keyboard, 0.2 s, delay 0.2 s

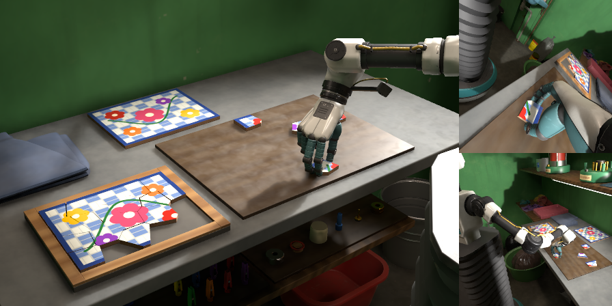R 196 725 1222, 0 100 0, -60 0 -80, 44, tips 15 17 124, 24 76 125, 7 76 125, -10 40 66, -21 39 59. Base. Camera 1599, 0 49 87, 100 1 0

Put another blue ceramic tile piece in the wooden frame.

> r6 x16 index 1 -1 -1 ring 0 0 -2 little 0 0 -1
